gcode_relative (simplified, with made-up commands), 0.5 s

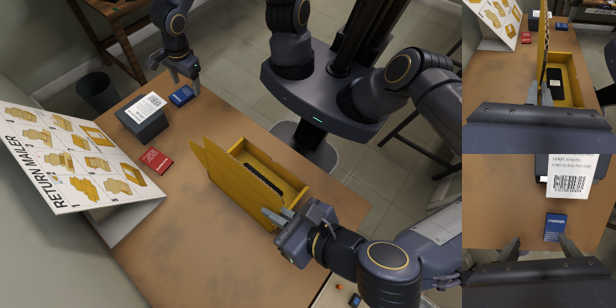R 418 -316 95, 0 0 -100, 13 -99 0, 80. L 578 140 166, -3 -77 -64, -100 5 0, 6. Base. Camera 713 165 643, -33 -33 -88, -68 74 -2

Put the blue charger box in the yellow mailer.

T1 G91 G1 X-0.5 Y-40.3 Z-30.0 A0.3 B0.1 C-8.7 S80.3
T2 G91 G1 X0.0 Y0.0 Z0.0 A0.0 B0.0 C0.0 S0.3
